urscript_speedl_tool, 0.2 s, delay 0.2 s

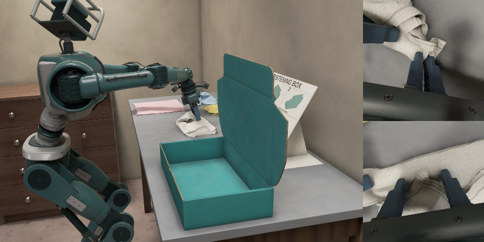R 52 472 1616, 24 97 6, 22 0 -98, 52. L 49 477 1711, 18 83 -53, -17 56 81, 5. Base. Camera 497, -1 29 96, 100 4 0

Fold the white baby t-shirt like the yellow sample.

speedl(in_tool([-0.003, -0.001, 0.006, 0.00, 0.00, 0.00]), a=5) # right
rq_move(134) # right
speedl(in_tool([0.000, 0.000, 0.000, 0.00, 0.00, 0.00]), a=5) # left
rq_move(255) # left
set_base([0.000, 0.000, 0.00])
